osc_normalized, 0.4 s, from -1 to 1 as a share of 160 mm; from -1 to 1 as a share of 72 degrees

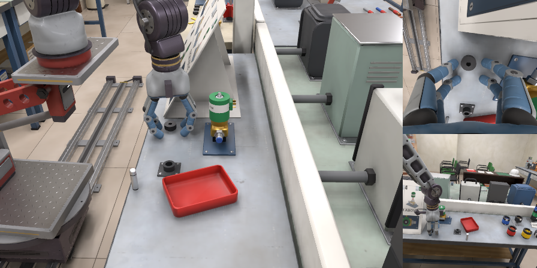R 694 -317 17, 0 0 -100, 97 25 0, 42, tips 18 -28 148, 18 29 147, -18 26 146, -18 -26 147. Base. Camera 866 -1019 463, -12 83 -54, 99 13 -2

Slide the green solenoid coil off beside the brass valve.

[0.053, -0.005, 0.391, -0.002, -0.001, -0.217, 0.22, 0.000, -0.006, -0.005, 0.000, 0.002, -0.006, 0.000, 0.017, 0.000, 0.000, -0.014, -0.002, 0.000, 0.000, 0.000]
